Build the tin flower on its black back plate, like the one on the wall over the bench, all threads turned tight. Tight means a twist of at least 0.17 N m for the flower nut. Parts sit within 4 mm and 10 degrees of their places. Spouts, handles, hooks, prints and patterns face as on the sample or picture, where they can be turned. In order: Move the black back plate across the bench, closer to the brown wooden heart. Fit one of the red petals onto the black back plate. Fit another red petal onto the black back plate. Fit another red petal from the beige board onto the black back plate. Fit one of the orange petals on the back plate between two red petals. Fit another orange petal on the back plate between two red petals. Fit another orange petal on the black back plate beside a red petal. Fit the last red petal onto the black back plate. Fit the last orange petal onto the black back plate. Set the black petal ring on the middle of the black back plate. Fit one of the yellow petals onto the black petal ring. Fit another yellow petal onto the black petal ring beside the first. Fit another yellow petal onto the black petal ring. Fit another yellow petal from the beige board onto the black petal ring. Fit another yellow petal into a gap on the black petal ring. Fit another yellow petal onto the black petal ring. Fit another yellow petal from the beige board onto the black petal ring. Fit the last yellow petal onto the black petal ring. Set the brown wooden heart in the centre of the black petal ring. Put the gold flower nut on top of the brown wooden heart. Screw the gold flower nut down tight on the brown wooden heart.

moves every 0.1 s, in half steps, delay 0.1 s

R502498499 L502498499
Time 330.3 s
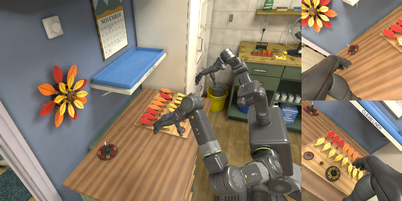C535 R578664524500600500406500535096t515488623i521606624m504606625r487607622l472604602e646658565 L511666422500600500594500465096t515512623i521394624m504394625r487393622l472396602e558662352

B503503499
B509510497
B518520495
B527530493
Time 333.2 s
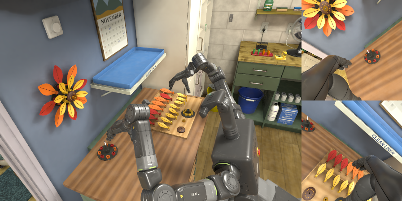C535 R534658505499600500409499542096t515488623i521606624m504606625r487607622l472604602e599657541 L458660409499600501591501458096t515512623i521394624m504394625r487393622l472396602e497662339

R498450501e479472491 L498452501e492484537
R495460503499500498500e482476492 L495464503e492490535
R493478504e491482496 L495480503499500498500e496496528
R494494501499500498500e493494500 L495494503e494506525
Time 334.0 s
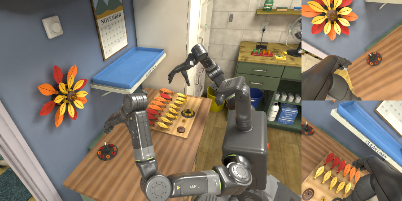C535 R532648506500600499409501542096t515488623i521606624m504606625r487607622l472604602e594650540 L457650409501600500591499458096t515512623i521394624m504394625r487393622l472396602e494660349

hold
E497510
E489534
E480562
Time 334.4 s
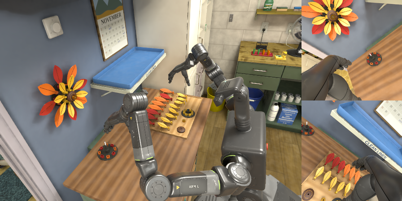C535 R533647506500600500409500542096t515488623i521606624m504606625r487607622l472604602e594650539 L458650409501600500591500458096t515512623i521394624m504394625r487393622l472396602e494660349

E474578
E476571
E485546
hold
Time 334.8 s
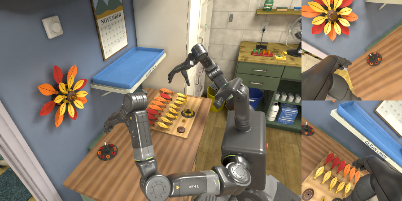C535 R532647506500600499409500542096t515488623i521606624m504606625r487607622l472604602e594650539 L457650409501600500591500458096t515512623i521394624m504394625r487393622l472396602e494660349

hold
hold
hold
hold
hold
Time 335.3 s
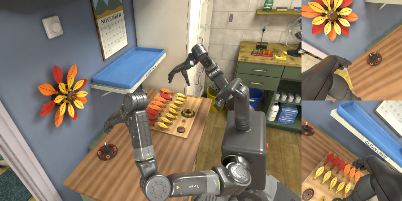C535 R533647506500600500409500542096t515488623i521606624m504606625r487607622l472604602e594650539 L458650409501600500591500458096t515512623i521394624m504394625r487393622l472396602e494660349

hold
R500498497
R500502493497498500500e503498500
R498506484493496500500e507498502
R496510475487494500500e507500502
R494512469483492500500e508504504
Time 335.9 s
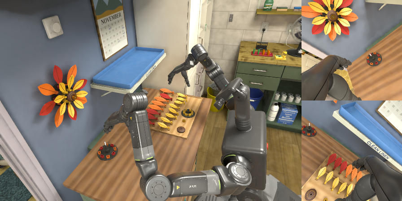C535 R532648503500600496408502540096t515488623i521606624m504606625r487607622l472604602e595650540 L458650409500600500591500458096t515512623i521394624m504394625r487393622l472396602e494659349

R492516463477490500500e505506504
R491514454472490499500e509506506
R494516445466490498500e508504504
R499516438462492496500e511504504
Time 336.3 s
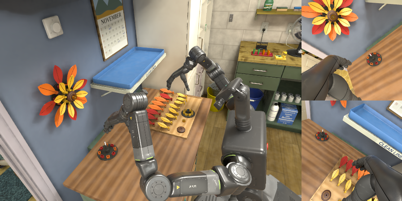C535 R530652494502598479406509532096t515488623i521606624m504606625r487607622l472604602e596651540 L457650409501600500591500458096t515512623i521394624m504394625r487393622l472396602e494659349

R501514432455492494500e512506506
R502510426447494492500e512508506
R504500425440498490500e518506507
R506492425434502485500e518508507
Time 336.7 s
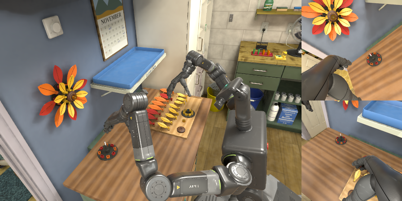C535 R530654479508585448405523522096t515488623i521606624m504606625r487607622l472604602e599652541 L458650409500600500591500458096t515512623i521394624m504394625r487393622l472396602e494659348

R506480425427504480500e518508507
R502468433422510476500e519512508
R496454445417516473500e520510507
R487444460410522467500e523510508
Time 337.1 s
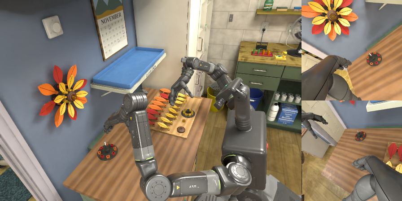C535 R530648462515545412411545508096t515488623i521606624m504606625r487607622l472604602e603653543 L457650409501600500591500458096t515512623i521394624m504394625r487393622l472396602e494659349

R476438481408526461500e520512507
R461434504404532455500e522510506
R447438530402536449500e523514508
R441438552401538445500e523514508
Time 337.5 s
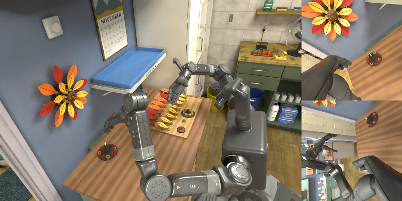C535 R523633460498477403428568486096t515488623i521606624m504606625r487607622l472604602e607655544 L458650409501600500591500458096t515512623i521394624m504394625r487393622l472396602e494659349

R444438559401532442500e512508503
R450438563402524439500e510504503
R452446563402518439500e500502500
R453460568403514438500e497502500
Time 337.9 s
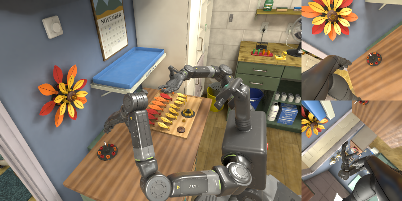C535 R510618474459429443453570447096t515488623i521606624m504606625r487607622l472604602e611657545 L458650409501600500591500458096t515512623i521394624m504394625r487393622l472396602e494659349

R451484572402512433500e497502500
R454504572404510432500e501504502
R458524567404510432500e499500498
R463540560407510433500e500500500
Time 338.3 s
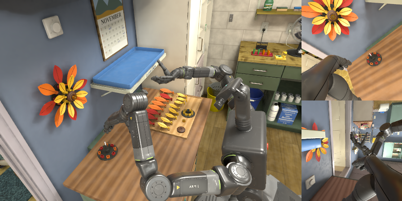C535 R498617491422437498473536411096t515488623i521606624m504606625r487607622l472604602e611657545 L457650409501600500591500458096t515512623i521394624m504394625r487393622l472396602e494659349

R468558551407508430500e500500500
R477568540410508430500
R489578528414510432500
R502588529421514432500
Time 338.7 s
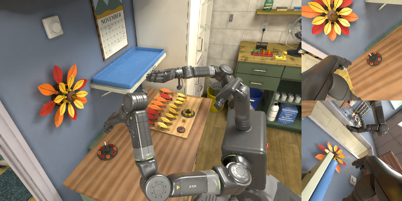C535 R491632503404493528473486405096t515488623i521606624m504606625r487607622l472604602e611656545 L457650409501600500591500458096t515512623i521394624m504394625r487393622l472396602e494659349

R517604540430520430500e511514504
R533608548441524432500e516518505
R546608545452526433500e515524506
R555596536462522439500
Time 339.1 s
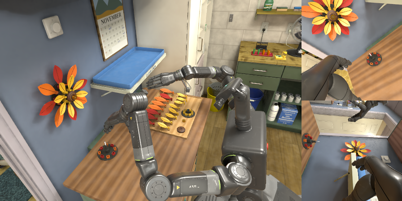C535 R496657511421553531446463424096t515488623i521606624m504606625r487607622l472604602e614659546 L458650409501600500591500458096t515512623i521394624m504394625r487393622l472396602e494659349

R562590523466518441500
R567580512468516444500
R569568506472514449500
R568558501474510452500
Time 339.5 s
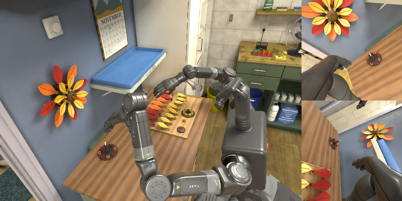C535 R510676516454586522424474441096t515488623i521606624m504606625r487607622l472604602e619662547 L458650409501600500591500458096t515512623i521394624m504394625r487393622l472396602e494659349

R565546496478508457500
R561536494481506462500
R555528494483504468500
R548522494486504471500
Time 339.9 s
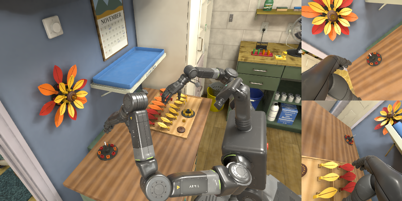C535 R524687515483598509415489448096t515488623i521606624m504606625r487607622l472604602e622664547 L458650409501600500591500458096t515512623i521394624m504394625r487393622l472396602e494659349

R540516493488502477500
R532510493491502482500
R524506495496500488500
R513502498498500494500
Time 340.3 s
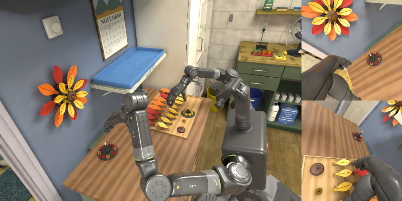C535 R533690513498600501413499450096t515488623i521606624m504606625r487607622l472604602e624665547 L458650409501600500591500458096t515512623i521394624m504394625r487393622l472396602e494659349

R506498498
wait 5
R500496497
R502496496
hold
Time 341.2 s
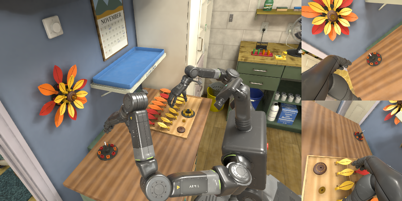C535 R534691513500600500413500450096t515488623i521606624m504606625r487607622l472604602e625666547 L458650409501600500591500458096t515512623i521394624m504394625r487393622l472396602e494659349

hold
hold
Rm500499500
Ri498500500m500485500r500492501l500499501
Ri496500500m500453485r500462496l502480507
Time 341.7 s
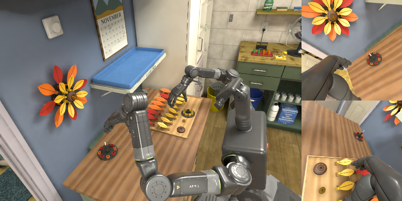C535 R534690513500600500413500450096t515488623i521606624m504605625r487606622l472604602e625666547 L458650409501600500591500458096t515512623i521394624m504394625r487393622l472396602e494659349

Ri495500500m501446465r502438471l505448498
Rm502460454r502448450l507439471
Ri498500500m502484466r503476452l505461452
Rl502488465
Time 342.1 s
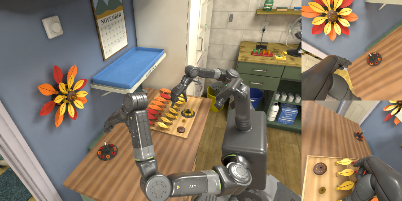C535 R534690513500600500413500450072t515488623i516604624m505546584r490541582l478542587e625666547 L458650409501600500591500458096t515512623i521394624m504394625r487393622l472396602e494659349

Rl500500484
Rm500500498l500501495
Rm500500499
Li501500500r500508501l500501501
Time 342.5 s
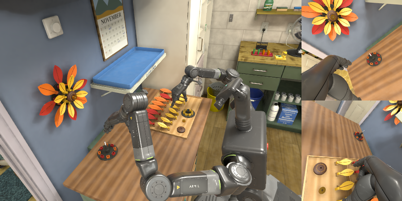C535 R534690513500600500413500450072t515488623i515606624m506544574r490540567l478539561e625666547 L458650409501600500591500458096t515512623i521394624m504394625r487393622l472396602e494659349

Li502500500m501500500r500538496l502520507
Li502500500m502500500r502562471l505552498
Lr502552451l507561471
Lr503524452l505539452
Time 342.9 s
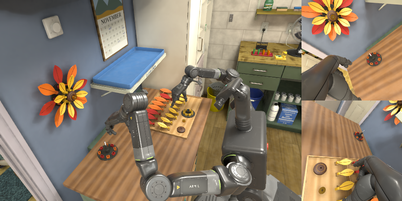C535 R534690513500600500413500450072t515488623i515606624m506544574r490540566l478539560e625666547 L458650409501600500591500458096t515512623i523395624m505394625r488449604l475437606e494659349

Lr501504474l502512465
Ll500500484
Lr500500498l500499495
L498500501t500495501i500509501m500506500r500500499
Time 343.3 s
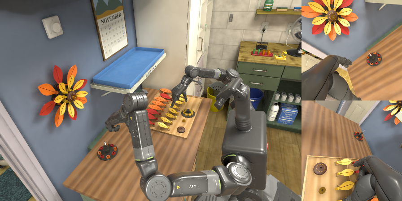C535 R534690513500600500413500450072t515488623i515606624m506544574r490540566l478539560e625666547 L458650409501600500591500458096t515512623i523394624m506394625r490460567l478462562e494659349

L494506505t500489501i500514501m500511500
L487516512t500489501i501513500m500512500e500502497
L482524519t500487500i501511500m500512500e502496493
L475530526t500488500i500512500m500512500e502494499
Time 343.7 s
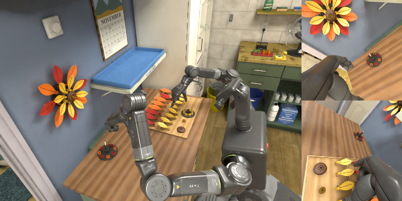C535 R534691513500600500413500450072t515488623i515606624m506544574r490540566l478539560e625666547 L455652411501600500591499458079t515501624i524410625m506406625r490460566l478461560e494660349

Re496504501 L468538531t500488500i500513500m500512500e498504507
R502498499 L463546538500498500500t500488500i500506500m500512500e493514520
L457554542t500491500i500505500m500505500e490522527
L455554546501498502500t500497500m500505500
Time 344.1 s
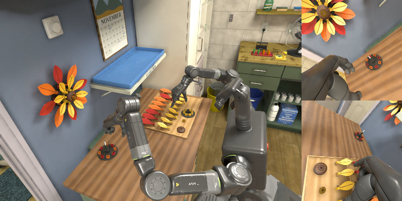C535 R534690513500600500413500450072t515488623i515606624m506544574r490540566l478539560e624666547 L448661419501600500591499459049t515486624i524422625m506421625r490460566l478461560e494660350

L454556545t500497500
L455554546t500494499i500503499m500505499r500500499l501500499
L455556546t500499500i500501500m501501500r500499500
L455558546500498503500i500499500r500500501
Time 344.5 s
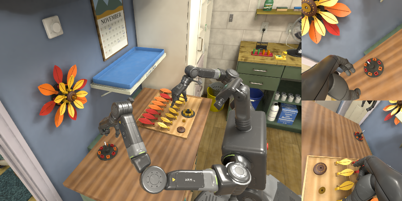C535 R534690513500600500413500450072t515488623i515606624m506544574r490540566l478539560e624666547 L438673429501600500591499459040t515480624i524426625m506426625r490460566l479461560e492665358

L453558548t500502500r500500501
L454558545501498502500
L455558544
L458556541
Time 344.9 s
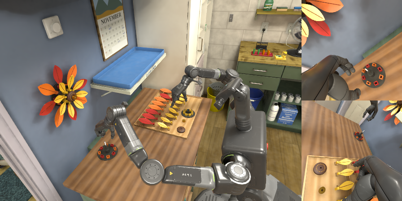C535 R534690513500600500413500450072t515488623i515606624m506544574r490540566l478539560e625666547 L428686439500600500592500461043t515482624i524424625m507425625r490460566l479461559e491669368

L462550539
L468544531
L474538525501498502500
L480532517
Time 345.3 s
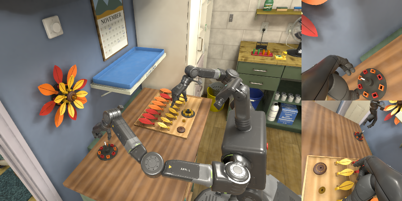C535 R534690513500600500413500450072t515488623i515606624m506544574r490540566l478539560e625666547 L420697447500600500592500461043t515482624i524424625m507425625r490460566l479461559e492672379

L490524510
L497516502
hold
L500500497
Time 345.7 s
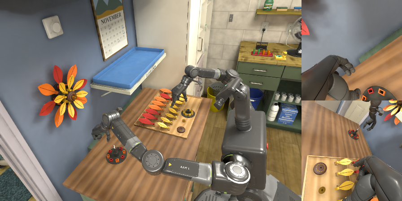C535 R534690513500600500413500450072t515488623i515606624m506544574r490540566l478539560e625666547 L418702449500600500592500461043t515482624i524424625m507425625r490460566l479461559e492674383

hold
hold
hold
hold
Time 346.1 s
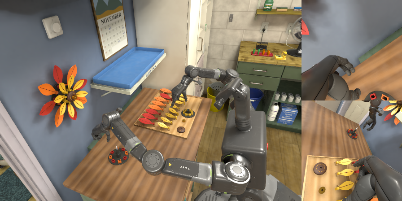C535 R534690513500600500413500450072t515488623i515606624m506544574r490540566l478539560e625666547 L418702449500600500592500461043t515482624i524424625m507425625r490460566l479461559e492674383

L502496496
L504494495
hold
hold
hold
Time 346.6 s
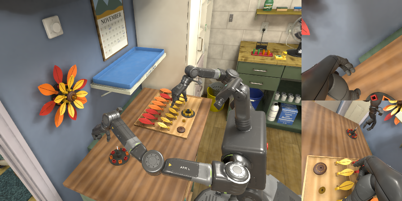C535 R534690513500600500413500450072t515488623i515606624m506544574r490540566l478539560e625666547 L418701449500600500592500461043t515482624i524424625m507425625r490460566l479461559e492674383

L517494490500518500500
L534492482499540498500
L548490471499556498500
L557490470500566500500
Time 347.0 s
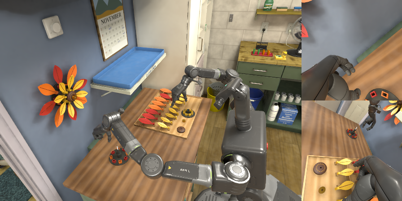C535 R534690513500600500413500450072t515488623i515606624m506544574r490540566l478539560e625666547 L421700448500600500586500450043t515482624i524424625m507425625r490460566l479461559e491676378

L562490469502568499500
L563494470500564497500
L552504476500544497500
L535514484502522499500
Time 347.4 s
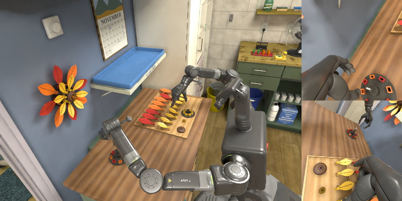C535 R534690513500600500413500450072t515488623i515606624m506544574r490540566l478539560e625666547 L433699442500600500555500416043t515482624i524424625m507425625r490460566l479461559e490681365

L517512490
L506504495500502500500
hold
hold
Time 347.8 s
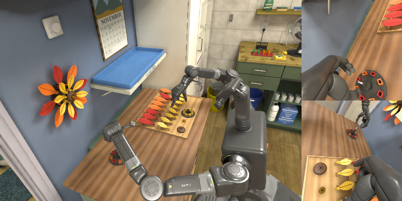C535 R534690513500600500413500450072t515488623i515606624m506544574r490540566l478539560e625666547 L438701439500600500546500411043t515482624i524424625m507425625r490460566l479461559e490684361

hold
L502508499e500498497
L502522499
L503538498
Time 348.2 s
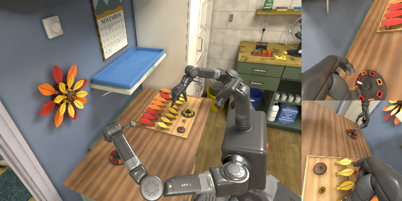C535 R534690513500600500413500450072t515488623i515606624m506544574r490540566l478539560e625666547 L438703440500600500546500411043t515482624i524424625m507425625r490460566l479461559e491684361

L503550498
L502556499
L502556499500502500500
L502550499
